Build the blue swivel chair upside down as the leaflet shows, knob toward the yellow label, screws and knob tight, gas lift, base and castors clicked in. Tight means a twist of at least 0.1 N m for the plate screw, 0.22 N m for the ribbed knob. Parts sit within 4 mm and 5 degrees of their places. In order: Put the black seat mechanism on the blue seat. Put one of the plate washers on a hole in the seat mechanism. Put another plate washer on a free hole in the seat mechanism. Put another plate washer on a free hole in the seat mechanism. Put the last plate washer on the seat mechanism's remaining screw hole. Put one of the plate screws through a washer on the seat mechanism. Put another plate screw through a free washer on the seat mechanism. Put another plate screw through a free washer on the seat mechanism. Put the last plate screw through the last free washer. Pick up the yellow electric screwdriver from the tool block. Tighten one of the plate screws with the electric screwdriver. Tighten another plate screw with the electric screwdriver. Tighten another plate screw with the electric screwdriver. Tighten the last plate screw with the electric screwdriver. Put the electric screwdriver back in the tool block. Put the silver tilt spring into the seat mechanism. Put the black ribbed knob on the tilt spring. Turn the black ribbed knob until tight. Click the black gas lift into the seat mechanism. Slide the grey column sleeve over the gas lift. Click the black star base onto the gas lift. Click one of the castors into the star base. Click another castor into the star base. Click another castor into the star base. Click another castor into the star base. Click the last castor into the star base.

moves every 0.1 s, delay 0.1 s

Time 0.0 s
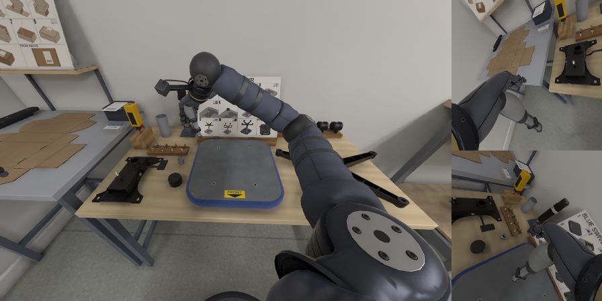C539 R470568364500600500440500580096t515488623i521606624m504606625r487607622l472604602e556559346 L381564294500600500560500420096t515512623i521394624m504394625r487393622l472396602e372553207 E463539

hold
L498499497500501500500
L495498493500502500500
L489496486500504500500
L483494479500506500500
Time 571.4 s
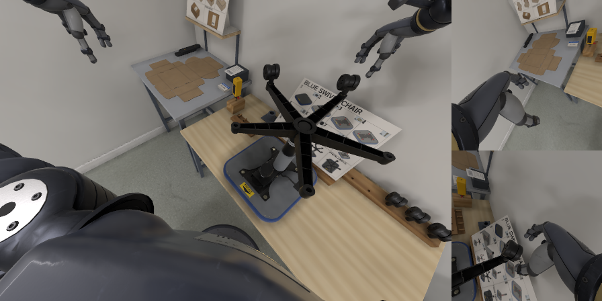C557 R611561368501600501515498599066t515506624i523587625m506587625r490541566l478539560e617547271 L411550365501600500508500400077t515500624i524407626m506407625r490460566l479461559e375547287 E521557

R536502469500508500500e522504471
R536510466500508500500e523508467
R535515464499508500500e522510464
R533519464499507501500e519511464
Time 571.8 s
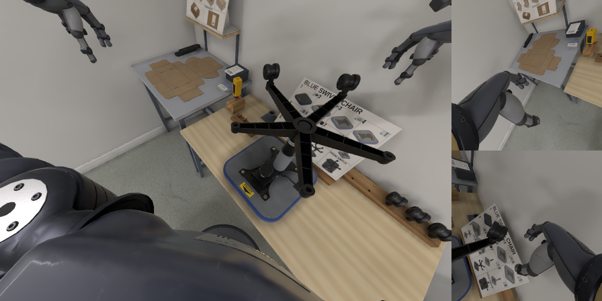C557 R626561355502600502526498597066t515506624i523587625m506587625r490541566l478539560e626548259 L411550365501600500508500400077t515500624i524407626m506407625r490460566l479461559e375547287 E521557

R531522464500507501500e518511462
R531526465500508500500 Le500500500
R531528468499508500500
R529530471500508500500
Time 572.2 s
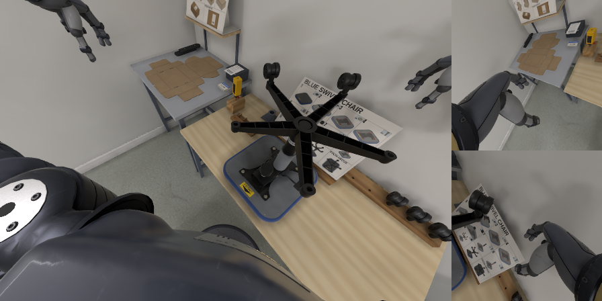C557 R640570339501600501537499593066t515506624i523587625m506587625r490541566l478539560e634553242 L411549365501600500508500400077t515500624i524407626m506407625r490460566l479461559e375547287 E521557

R528535472500508500500
R528537474500508501500
R527538475499509501500
R527539476499509500500
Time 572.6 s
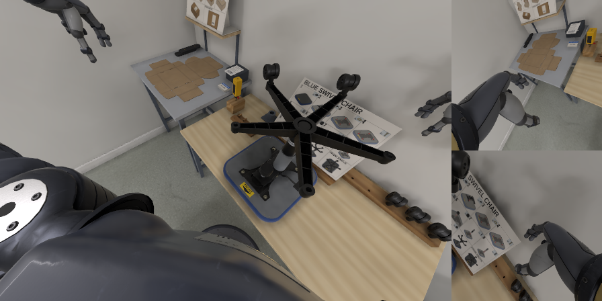C557 R652585327501600501548499588066t515506624i523587625m506587625r490541566l478539560e637558228 L411550365501600500508500400077t515500624i524407626m506407625r490460566l479461559e375547287 E521557

R527539476500509500500
R527539476500509500500
R526539476500508500500
R525541477500508500500
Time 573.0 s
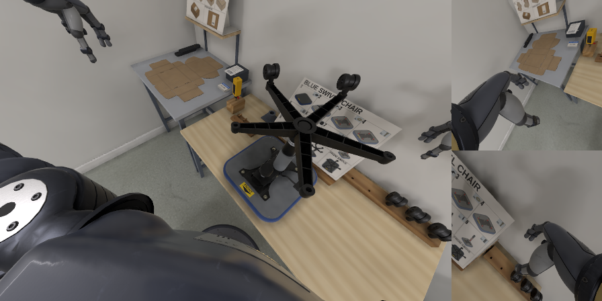C557 R664602317500600500560500580066t515506624i523587625m506587625r490541566l478539560e638561217 L411550365501600500508500400077t515500624i524407626m506407625r490460566l479461559e375547287 E521557

R523543479500508500500
R521544481500507500500
R521545481500506500500
R520546481500506500500
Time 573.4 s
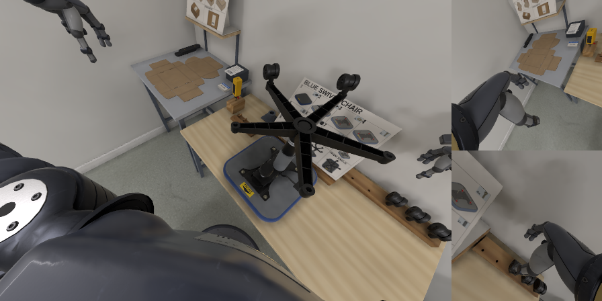C557 R674621308500600500568500573066t515506624i523587625m506587625r490541566l478539560e637564212 L411550365501600500508500400077t515500624i524407626m506407625r490460566l479461559e375547287 E521557

R519546481500506500500
R518545483500506500500
R517542485500506500500
R514536488500505499500e498510507
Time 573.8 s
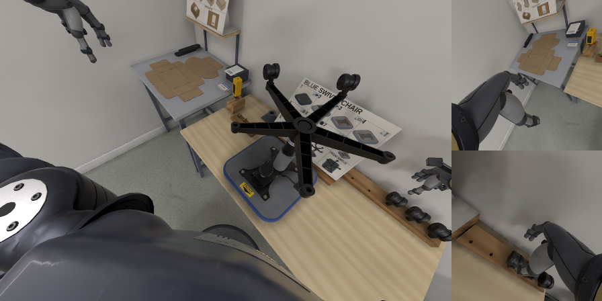C557 R683641300499600500574500567066t515506624i523587625m506587625r490541566l478539560e636569212 L411550365501600500508500400077t515500624i524407626m506407625r490460566l479461559e375547287 E521557

R510529491500503499500
R506520494
R502513497500501500500
hold
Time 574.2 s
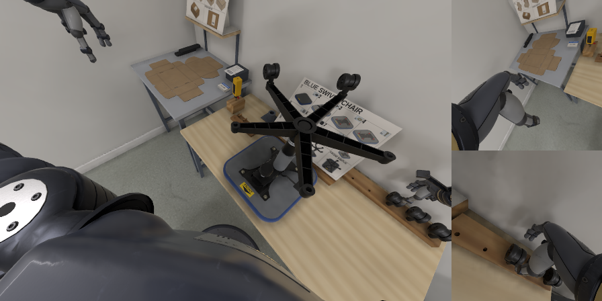C557 R688654296500600500578500563066t515506624i523587625m506587625r490541566l478539560e635573214 L411550365500600500508500400077t515500624i524407626m506407625r490460566l479461559e375547287 E521557

R500501500
hold
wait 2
R500503500
R500507499
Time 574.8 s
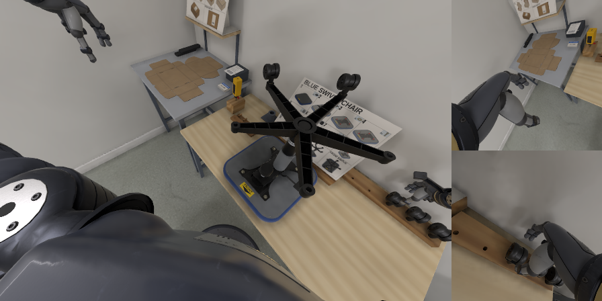C557 R688655295500600500578500563066t515506624i523587625m506587625r490541566l478539560e635574215 L411549365501600500508500400077t515500624i524407626m506407625r490460566l479461559e375547287 E521557

R500512499
R500516500
R500517500500501500500
R500515500
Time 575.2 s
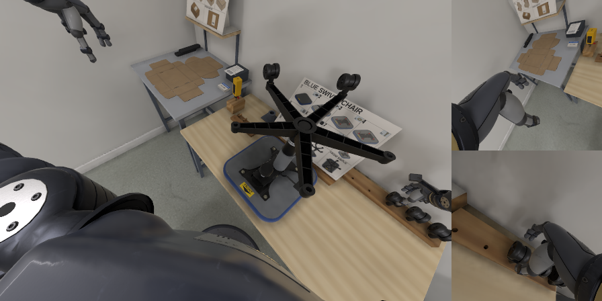C557 R688660295500600500578500563066t515506624i523587625m506587625r490541566l478539560e634576217 L411549365501600500508500400077t515500624i524407626m506407625r490460566l479461559e375547287 E521557

R500511500
R500506500
R500503500
hold
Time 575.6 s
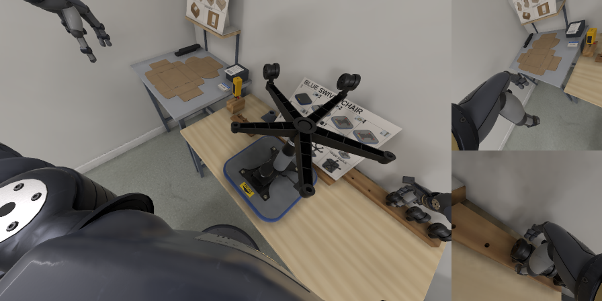C557 R688665295500600500579500562066t515506624i523587625m506587625r490541566l478539560e633579219 L411549365501600500508500400077t515500624i524407626m506407625r490460566l479461559e375547287 E521557

hold
hold
Rt500506500i500495500m500495500
hold
Rt500506500i500495500m500495500
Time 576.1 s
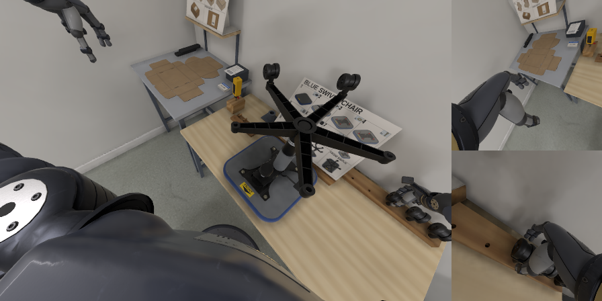C557 R688665295500600500579500562061t515509624i523585625m506585625r490541566l478539560e633579219 L411549365501600500508500400077t515500624i524407626m506407625r490460566l479461559e375547287 E521557

Rt500505500i500495500m500495500
Rt500504500i500495500m500495500
Rt500499500i500495500m500495500
Ri500495500m500495500
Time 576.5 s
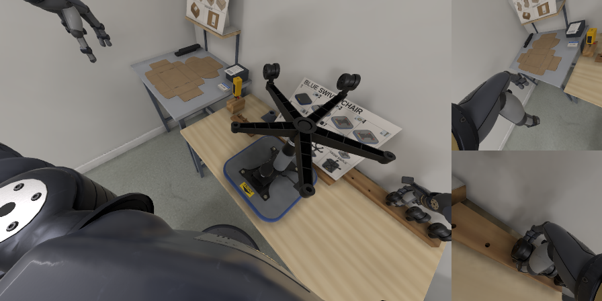C557 R688665295500600500579500562051t515513624i523578625m506579625r490541566l478539560e633579219 L411549365501600500508500400077t515500624i524407626m506407625r490460566l479461559e375547287 E521557

Rt500501500i501500500m500499500
Rt501521497i500493499m500493498r500500499l501500499
Rt503539491i499485497m499485495r500500497l501500497
Rt505548483i498477494m499478492
